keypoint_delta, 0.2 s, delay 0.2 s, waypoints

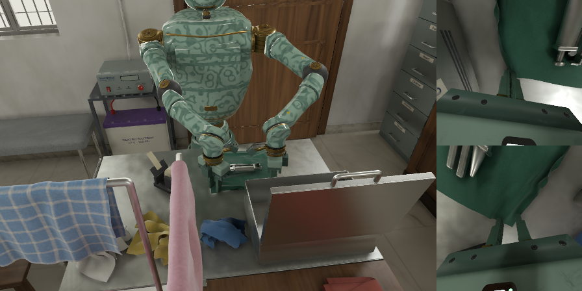R -35 752 779, 0 100 0, 73 -1 -68, 26. L 177 754 797, 1 99 -14, 18 14 97, 2. Base. Camera 769, -2 59 81, 100 3 0

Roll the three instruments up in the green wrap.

R500501501 L501502500499500503497499494
